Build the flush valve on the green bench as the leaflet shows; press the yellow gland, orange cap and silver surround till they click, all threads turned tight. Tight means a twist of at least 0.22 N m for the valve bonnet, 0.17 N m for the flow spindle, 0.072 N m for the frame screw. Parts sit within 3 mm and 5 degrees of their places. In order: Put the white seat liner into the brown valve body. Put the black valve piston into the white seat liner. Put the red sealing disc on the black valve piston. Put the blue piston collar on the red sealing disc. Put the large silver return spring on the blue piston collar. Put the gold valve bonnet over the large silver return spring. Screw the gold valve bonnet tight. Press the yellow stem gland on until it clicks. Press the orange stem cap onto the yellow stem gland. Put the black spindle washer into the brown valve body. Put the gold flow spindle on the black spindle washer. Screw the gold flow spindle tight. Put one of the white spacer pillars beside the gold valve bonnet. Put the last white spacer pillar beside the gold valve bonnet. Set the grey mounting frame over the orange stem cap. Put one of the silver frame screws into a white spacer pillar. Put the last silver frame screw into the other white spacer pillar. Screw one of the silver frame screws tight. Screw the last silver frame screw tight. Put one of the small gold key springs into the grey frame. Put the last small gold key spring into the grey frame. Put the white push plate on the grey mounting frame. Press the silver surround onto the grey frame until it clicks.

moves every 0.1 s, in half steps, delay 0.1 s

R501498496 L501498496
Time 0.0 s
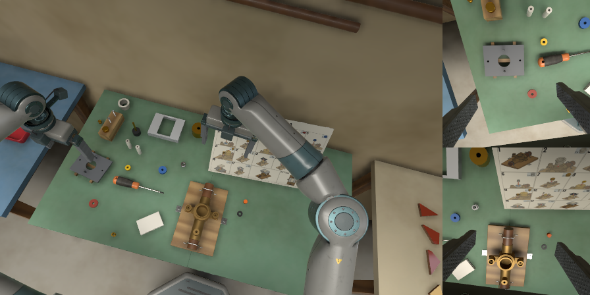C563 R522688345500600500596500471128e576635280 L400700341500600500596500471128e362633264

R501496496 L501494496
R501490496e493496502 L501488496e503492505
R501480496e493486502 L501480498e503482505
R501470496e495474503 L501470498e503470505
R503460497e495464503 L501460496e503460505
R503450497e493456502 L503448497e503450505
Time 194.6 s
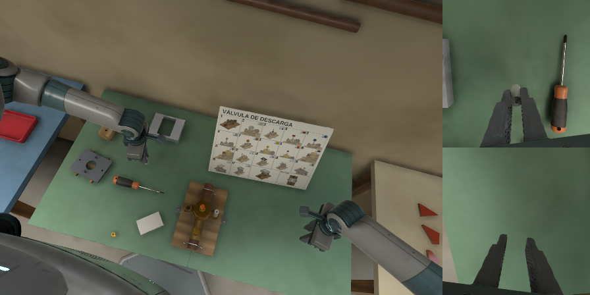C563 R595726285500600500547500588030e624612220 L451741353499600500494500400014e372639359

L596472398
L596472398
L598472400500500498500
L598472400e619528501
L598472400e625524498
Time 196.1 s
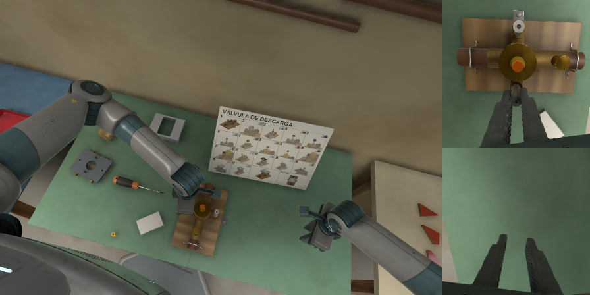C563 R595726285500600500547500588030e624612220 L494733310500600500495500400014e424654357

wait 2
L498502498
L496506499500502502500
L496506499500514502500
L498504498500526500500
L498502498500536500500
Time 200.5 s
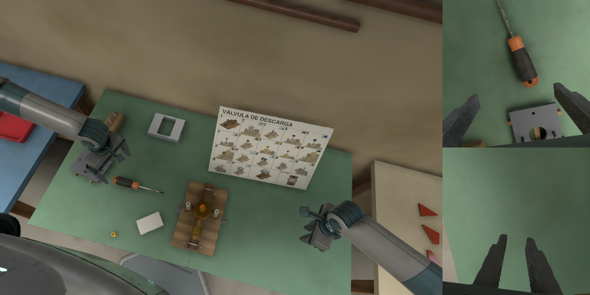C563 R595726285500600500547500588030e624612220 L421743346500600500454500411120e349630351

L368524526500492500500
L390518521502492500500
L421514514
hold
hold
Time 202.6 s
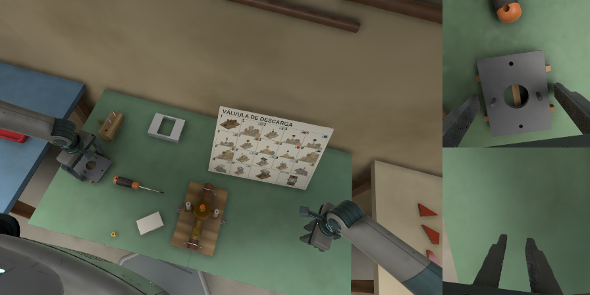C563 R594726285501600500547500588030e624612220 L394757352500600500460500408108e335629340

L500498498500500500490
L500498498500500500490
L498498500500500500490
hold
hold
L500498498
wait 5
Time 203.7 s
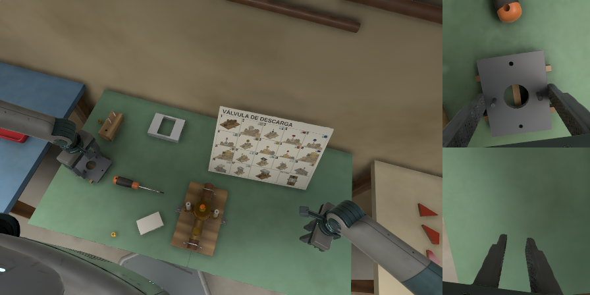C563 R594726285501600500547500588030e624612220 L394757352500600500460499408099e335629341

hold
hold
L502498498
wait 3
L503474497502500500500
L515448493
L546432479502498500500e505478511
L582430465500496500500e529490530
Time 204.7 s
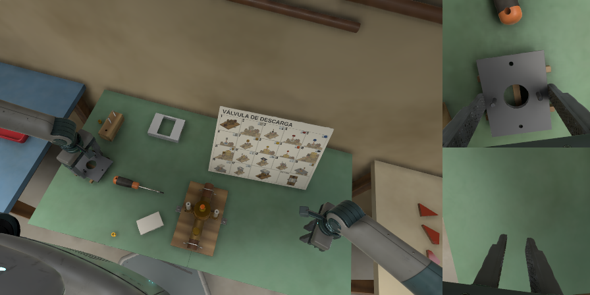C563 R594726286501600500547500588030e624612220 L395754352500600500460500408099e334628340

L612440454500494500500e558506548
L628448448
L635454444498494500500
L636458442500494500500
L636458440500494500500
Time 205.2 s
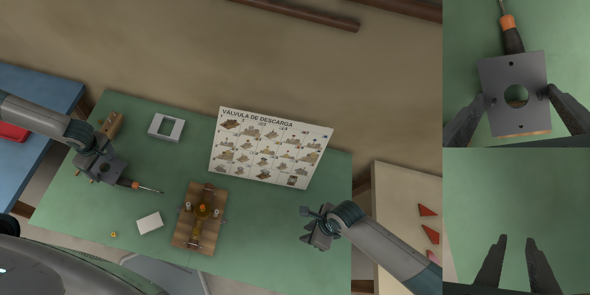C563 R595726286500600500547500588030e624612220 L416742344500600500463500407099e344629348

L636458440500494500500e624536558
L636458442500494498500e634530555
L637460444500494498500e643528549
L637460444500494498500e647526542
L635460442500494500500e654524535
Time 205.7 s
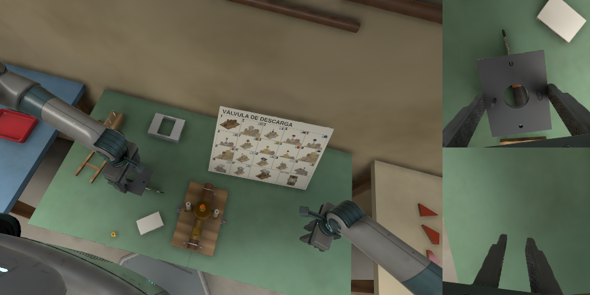C563 R595726285501600500547500588030e624613220 L443734332500600500467500406099e369636359

L635458442500494500500
L635458442500494500500
L636458442500494498500
L636460442500494498500
L635460442500494498500
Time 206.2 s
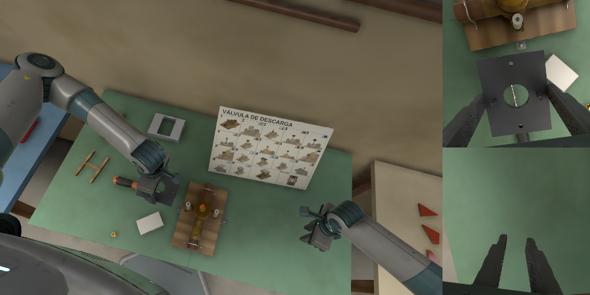C563 R595726285500600500547500588030e624612220 L471726321499600500471500404099e400641364

L635460442500494498500e655500485
L635462442500494498500
L629472444500494498500
L603504456
L567538468500496498500
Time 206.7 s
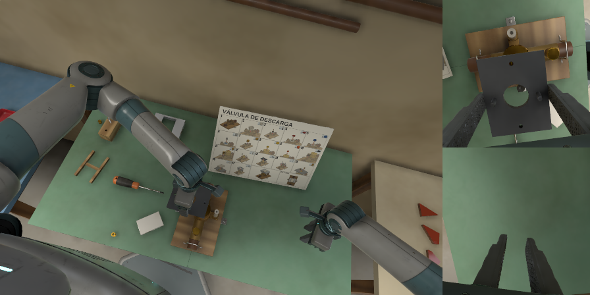C563 R595726285500600500547500588030e624613220 L498719310500600500475500403099e431642361

L533556484
L511556493
L502538498
hold
hold
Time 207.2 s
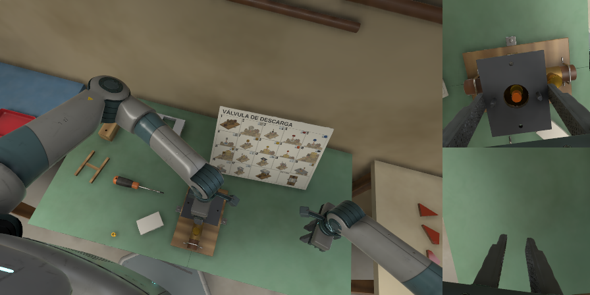C563 R595726285500600500547500588030e624613220 L507728307500600500477500403099e438648356

hold
hold
hold
L496498499500500502500
hold
L496498499
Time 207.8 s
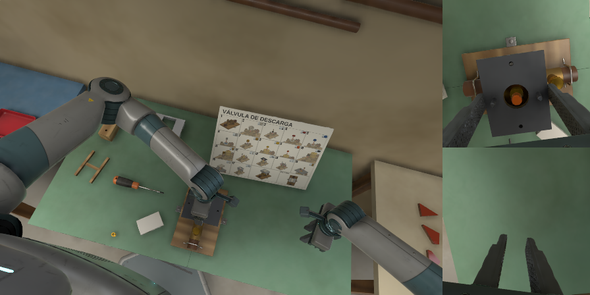C563 R595726285500600500547500588030e624613220 L507729306500600500477500403099e438649355

L496498499
L494498499
L494500499
L496502499
hold
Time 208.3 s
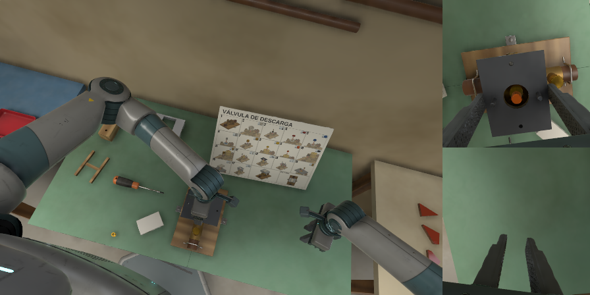C563 R595726285500600500547500588030e624613220 L506729307499600500477500403099e438648355

L498504498
hold
L498504498500500500510
hold
hold
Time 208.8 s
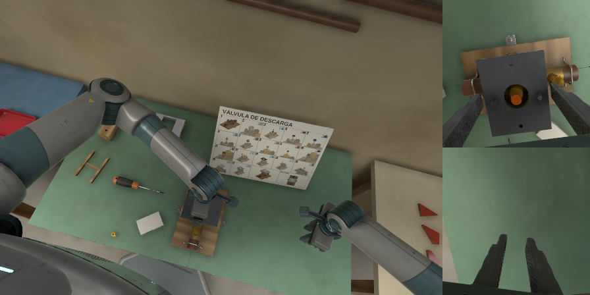C563 R595726285500600500547500588030e624613220 L506730307499600500477500403109e438649355

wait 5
L496498499
hold
hold
L496474499
L495448503
L479424517502496500500
L461420536500490500460
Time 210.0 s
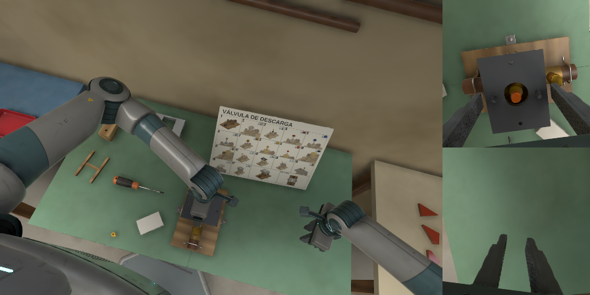C563 R595726285500600500547500588030e624613220 L506727307499600500477500403109e438648356

L435444564500484500460e421452541
L414478583500480500460
L401502597500476500460
L396514602500476500500
L395518604500474500500
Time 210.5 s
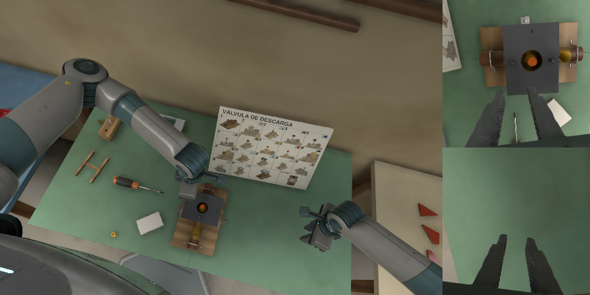C563 R595726285500600500547500588030e624612220 L494718319500600500487500401029e423640363

L397518604500476500500
L394520602500474500500
L395518604500476500500
L395520604500474502500e379480491
L395518604500474500500e388476487
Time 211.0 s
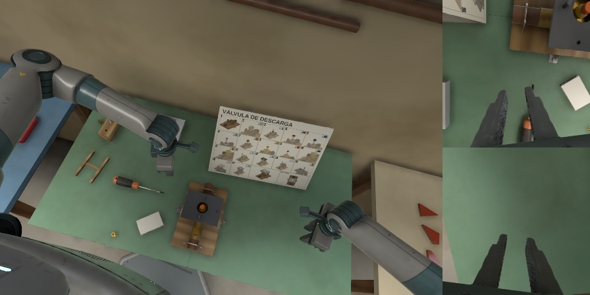C563 R595726285500600500547500588030e624612220 L474722340500600500504500400029e395638365

L395518604502474500500e396476483
L395518604502474500500
L395518604502476500500
L395518604500476500500
L395518604500476500500
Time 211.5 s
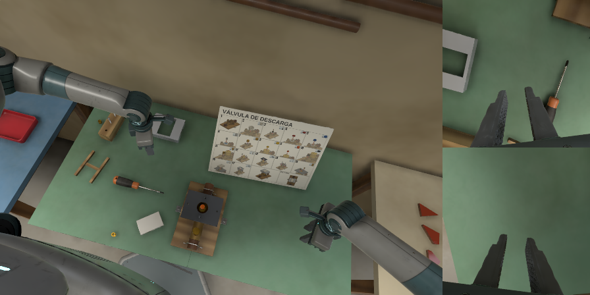C563 R595726285500600500547500588030e624612220 L454726361500600500522500402029e373633361

L397520604500474500500
L395520604502474502500e446486480
L396520602502474502500
L395518604502476502500
L396518602502476500500
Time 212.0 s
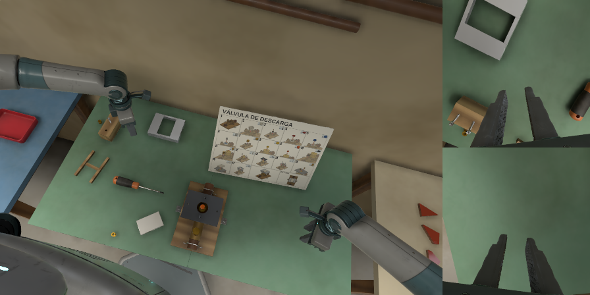C563 R595726285500600500547500588030e624613220 L434730382499600499539500408029e359631356

L396518602502476500500
L400516599502476500500
L413514586502478500500e498500498
L431510567502484500500
L458506542502490502500
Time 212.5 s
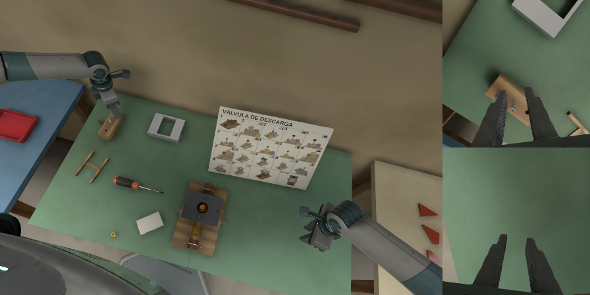C563 R594726285501600500547500588030e624612220 L414734402500600499553499415029e354631354

L478502519
hold
hold
hold
hold
hold
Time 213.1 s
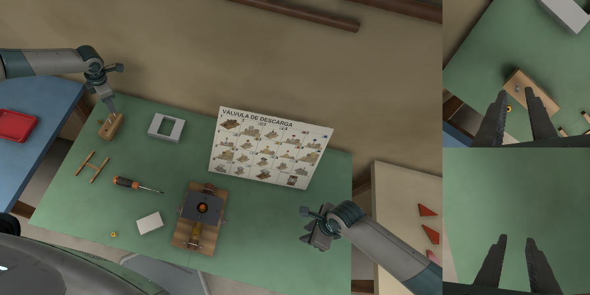C563 R594726285500600500547500588030e624612220 L409735408499600500557500418029e354630354

hold
L502498500
hold
hold
L500498498
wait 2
L499510496500500498500
L499522496
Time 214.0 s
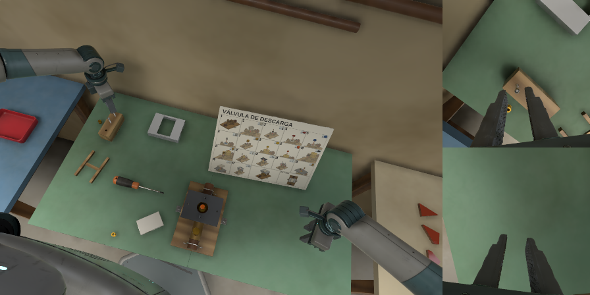C563 R595726285500600500547500588030e624612220 L409735408499600500557500418029e355630354

L499532496
L499530496
L500520498
hold
L500502498
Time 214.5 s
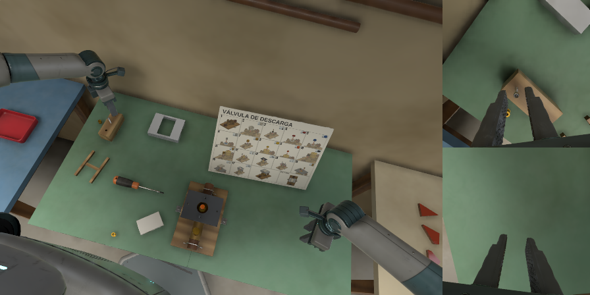C563 R595726286500600500547500588030e624612220 L409741408500600500557500418029e356633354

hold
L500500498500500500471
hold
hold
hold
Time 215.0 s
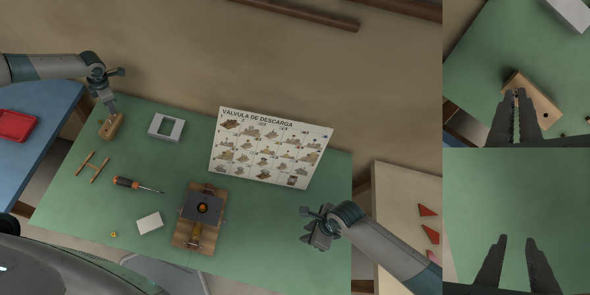C563 R595726285500600500547500588030e624612220 L409741408500600500557500418008e356634354

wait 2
L498478498
L498458498
L498436498
L503428493
L525430474
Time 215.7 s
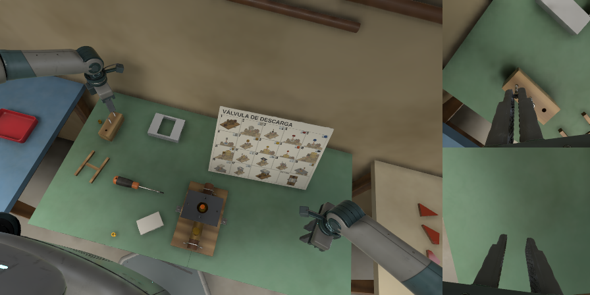C563 R594726286500600500547500588030e624612220 L409735408500600500557500418008e354631354

L548440450e495470505
L574450428
L590462412
L599466405
L602470401
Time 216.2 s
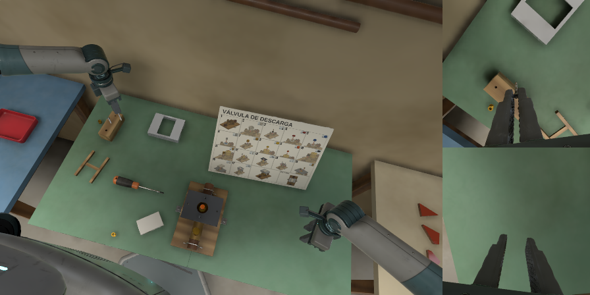C563 R595726285500600500547500588030e624613220 L421724397500600500557500418008e353626354

L602470401
L604470400e551504525
L604470400e562504529
L604470400e568506529
L602472399e577510530
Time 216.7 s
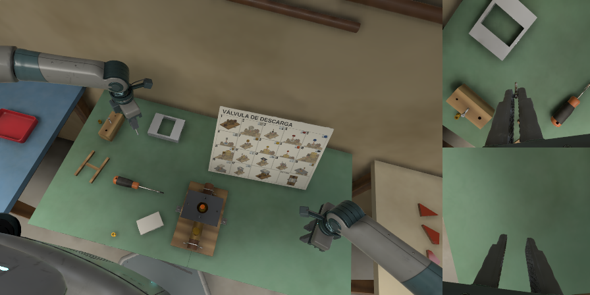C563 R595726285501600500547500588030e624613220 L442718377500600500557500418008e361627358

L602472399e587512529
L602470399
L602470399
L602470401
L602472401
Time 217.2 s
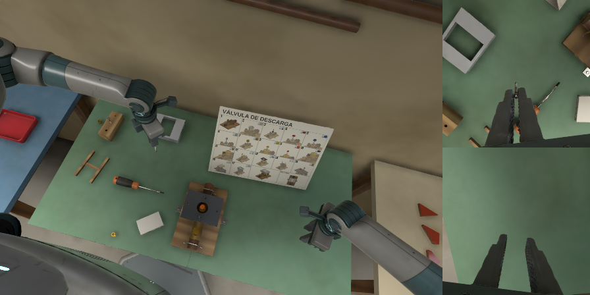C563 R595726285500600500547500588030e624612220 L462713357500600500557500418008e377629364

L602472401e621510517
L602470399
L600470401
L600470401
L600470401
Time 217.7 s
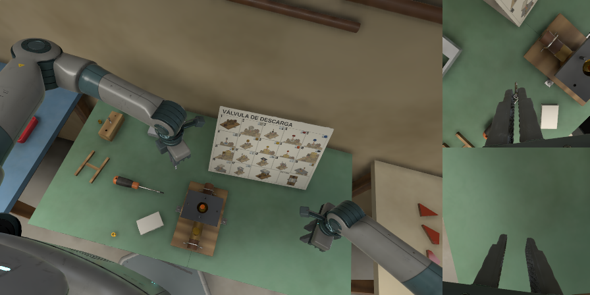C563 R595726285500600500547500588030e624612220 L483707338500600500557500418008e401631367

L602470399
L602470399
L602470401e643498471
L600470401
L597474404
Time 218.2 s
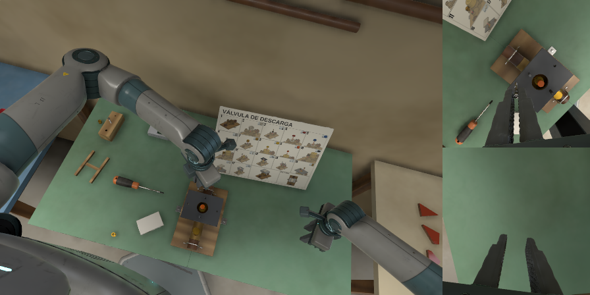C563 R595726285500600500547500588030e624612220 L504702318499600500557500418008e429633364

L582488418
L563506434
L540526458
L521536477
L508530488
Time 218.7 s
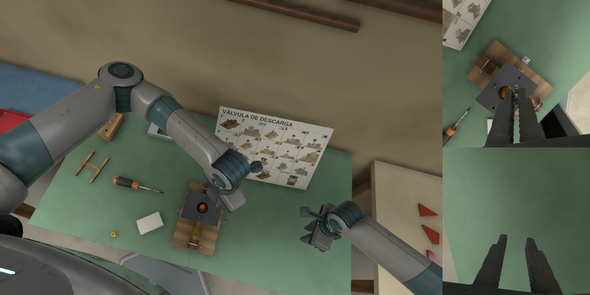C563 R595726285500600500547500588030e624612220 L518702304499600500557500418008e450634356

hold
hold
hold
hold
hold
hold
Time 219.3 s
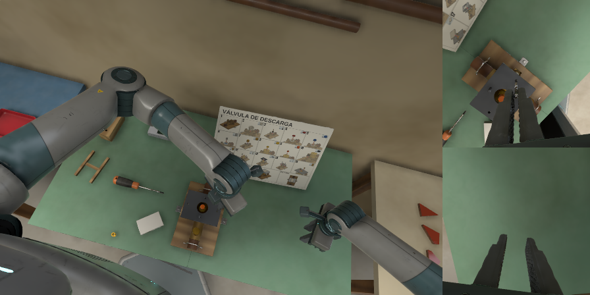C563 R595726285500600500547500588030e624612220 L519705304500600500557500418008e451637355

L496498499
hold
L496498499
L496498499
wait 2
L498500498
L498504498498500498500
L497508497
L496510499
L496512499
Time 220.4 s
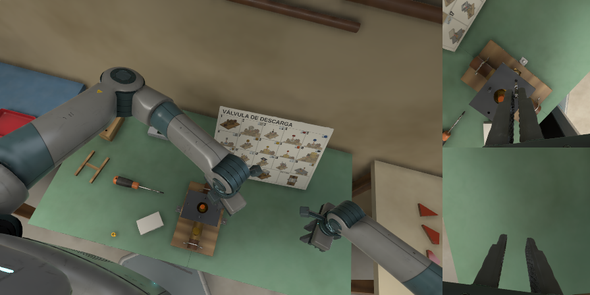C563 R595726285500600500547500588030e624612220 L519706303500600499557499418008e451637355

L498512498
L498512498
L498510498
L498510498
L498510498
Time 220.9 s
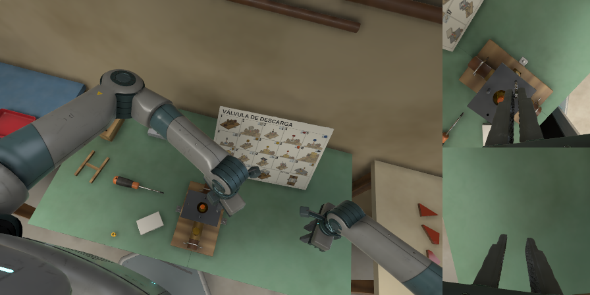C563 R595726285500600500547500588030e624612220 L519709303500600498557499418008e450639354

L498510498500506500500
L498506498500520500500
L498504498500532500500
L498502498500540500500
L498502498500542500500
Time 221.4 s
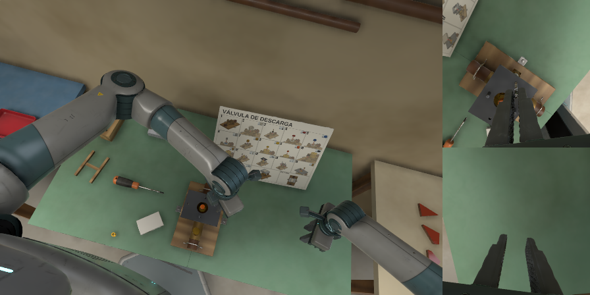C563 R595726285500600500547500588030e624612220 L519711303500600498547499412008e450639354

L498500498500544500500
L498500498500544500500
L498500498500544500500e505480505
L496500499500544500500
L496500499500544500500
